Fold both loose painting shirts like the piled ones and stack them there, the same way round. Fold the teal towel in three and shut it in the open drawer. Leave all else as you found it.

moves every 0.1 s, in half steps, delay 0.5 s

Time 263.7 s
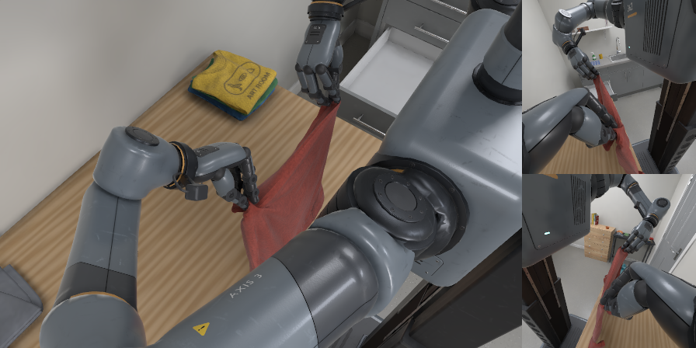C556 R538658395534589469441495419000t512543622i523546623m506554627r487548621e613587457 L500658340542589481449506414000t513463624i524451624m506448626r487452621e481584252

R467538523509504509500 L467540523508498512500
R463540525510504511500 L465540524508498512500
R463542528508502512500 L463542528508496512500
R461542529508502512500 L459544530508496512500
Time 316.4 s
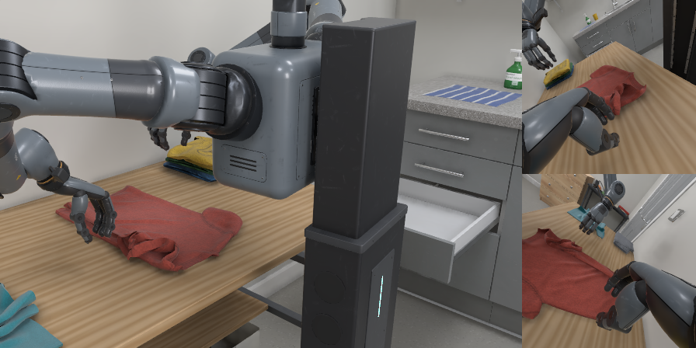C520 R446611607500600500423500436040t517518624i526575624m506575624r485575621e541525632 L415631515511599487440496420025t517472623i526431624m506430624r485429621e414537434

L516514506524500485500
L515514505524500485500
L513514506522500486500
L513512506520500487500
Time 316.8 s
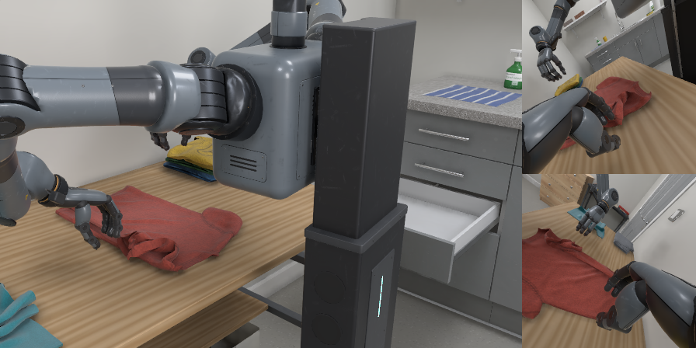C520 R446611607500600500423500436040t517518624i526575624m506575624r485575621e541525632 L420634517523597507441520422030t517476623i526430625m506430624r485429621e415542432

L512510504517500489500
L509510504513500491500e493514507
hold
hold
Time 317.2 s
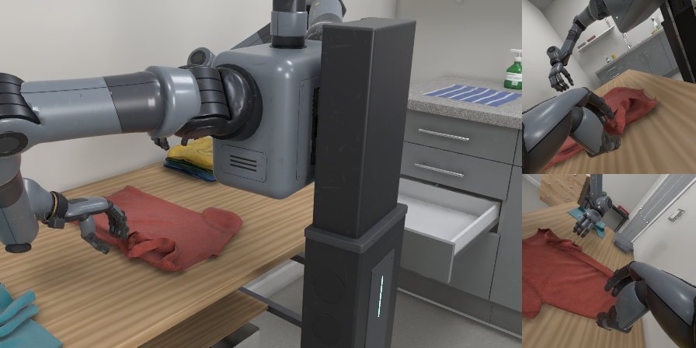C520 R446611607500600500423500436040t517518624i526575624m506575624r485575621e541525632 L423638519534591524444540427030t517476623i526430625m506430624r485430621e415548431

hold
L504504502
L508508505
L508512509502500499500
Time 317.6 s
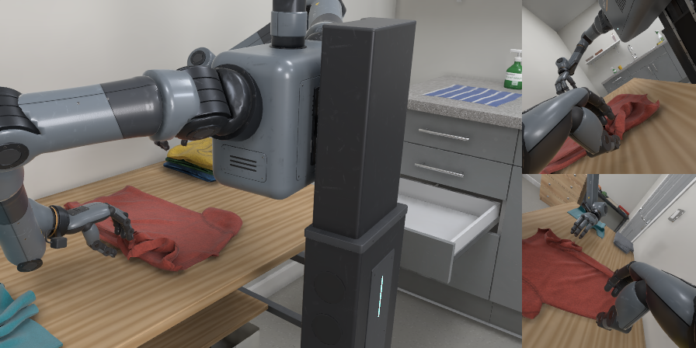C520 R446611607500600500423500436040t517518624i526575624m506575624r485575621e541525632 L426640521541585535448553433030t517476623i526430625m506430624r485430621e414553432

L508512509
L507514507
L508514505
L506514506
L503516505
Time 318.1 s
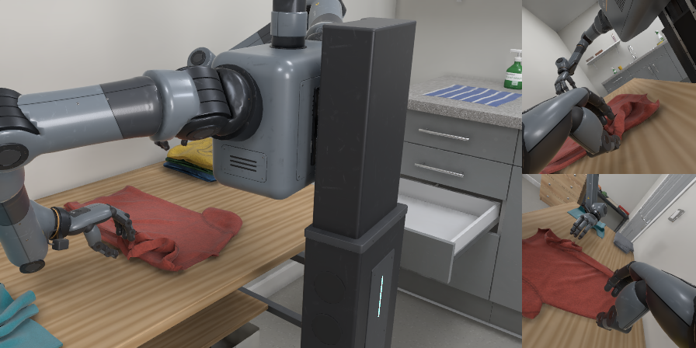C520 R446611607500600500423500436040t517518624i526575624m506575624r485575621e541525632 L426640521541585535448553433030t517476623i526430625m506430624r485430621e413553433

L503516505
L504516502
L504510502
L505504504
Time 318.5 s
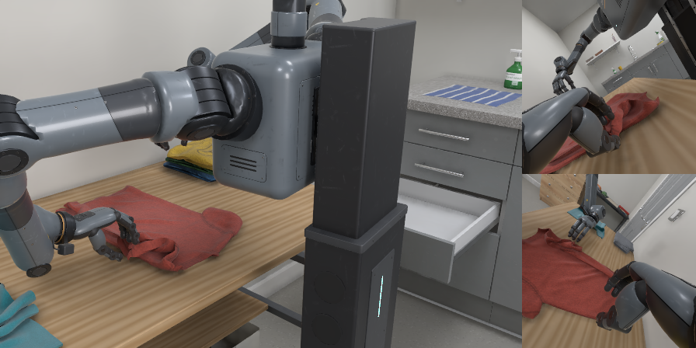C520 R446611607500600500423500436040t517518624i526575624m506575624r485575621e541525632 L428643523541584535448553433030t517476623i526430625m506430624r485430621e413556434

L507504507
L508502509t499502501
L508502509
L509502511t499503501
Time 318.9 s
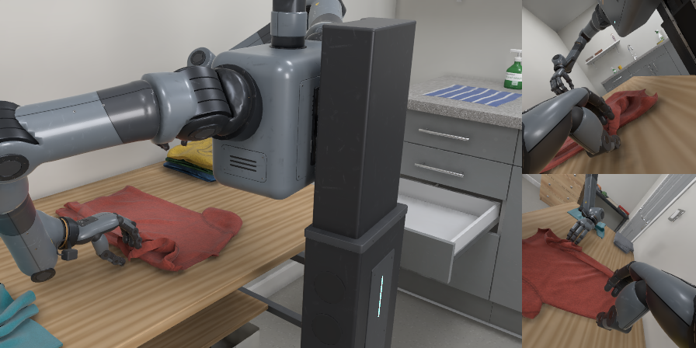C520 R446611607500600500423500436040t517518624i526575624m506575624r485575621e541525632 L429647524541584535448553433030t517476623i526430625m506430624r485430621e412558436

L509502511
L509502511t499504501
L509502511
L508504509t498505501
